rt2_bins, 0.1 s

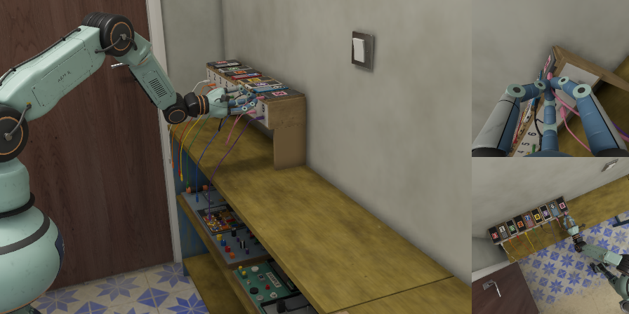R 721 278 1000, 100 -8 -4, -3 10 -99, 0, tips 0 -8 146, 9 3 148, -6 2 147. Base. Camera 14 -1186 1460, 37 85 -37, 91 -42 -5

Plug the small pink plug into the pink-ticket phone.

0 129 128 128 128 128 128 255 128 128 128 128 128 128 128 128 128 128 128 128
